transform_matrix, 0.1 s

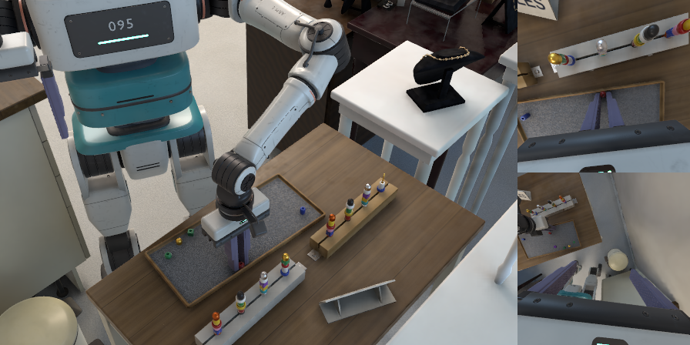R 426 -200 384, 0 0 -100, 0 -100 0, 128. L 503 128 18, 0 0 -100, 36 -93 0, 14. Camera 1153 -35 966, -66 21 -72, 30 95 0
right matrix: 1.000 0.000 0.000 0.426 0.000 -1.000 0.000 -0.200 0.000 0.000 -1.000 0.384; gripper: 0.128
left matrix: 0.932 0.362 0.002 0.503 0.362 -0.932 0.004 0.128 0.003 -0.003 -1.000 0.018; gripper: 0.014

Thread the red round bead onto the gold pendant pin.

right matrix: 1.000 -0.001 0.000 0.425 -0.001 -1.000 0.000 -0.200 0.000 0.000 -1.000 0.384
left matrix: 0.932 0.362 0.002 0.503 0.362 -0.932 0.003 0.128 0.003 -0.003 -1.000 0.024; gripper: 0.009
